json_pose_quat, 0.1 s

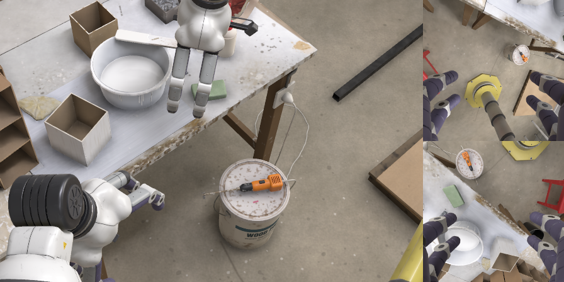R 734 -141 1026, 5 12 -99, -46 88 8, 161, tips 29 -94 234, 29 93 234, -29 93 234, -29 -93 234. L 626 253 985, -4 -36 -93, 5 -93 36, 159, tips 29 93 235, 29 -91 235, -29 -92 235, -29 92 235. Camera 245 598 2086, 27 -49 -83, -82 -57 6
{"right": {"position": [0.734, -0.141, 1.026], "rotation": [0.040, -0.237, 0.969, 0.053], "gripper": 0.161, "thumb": [0.029, -0.094, 0.234], "index": [0.029, 0.093, 0.234], "middle": [-0.029, 0.093, 0.234], "ring": [-0.029, -0.093, 0.234]}, "left": {"position": [0.626, 0.253, 0.985], "rotation": [0.181, 0.983, 0.020, -0.023], "gripper": 0.159, "thumb": [0.029, 0.093, 0.235], "index": [0.029, -0.091, 0.235], "middle": [-0.029, -0.092, 0.235], "ring": [-0.029, 0.092, 0.235]}}

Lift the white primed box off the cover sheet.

{"right": {"position": [0.769, -0.121, 1.019], "rotation": [0.063, -0.313, 0.945, 0.072], "gripper": 0.153, "thumb": [0.029, -0.092, 0.234], "index": [0.029, 0.091, 0.234], "middle": [-0.029, 0.091, 0.234], "ring": [-0.029, -0.091, 0.234]}, "left": {"position": [0.628, 0.251, 0.985], "rotation": [0.259, 0.965, 0.024, -0.029], "gripper": 0.152, "thumb": [0.029, 0.093, 0.236], "index": [0.029, -0.084, 0.235], "middle": [-0.029, -0.085, 0.235], "ring": [-0.029, 0.084, 0.235]}}
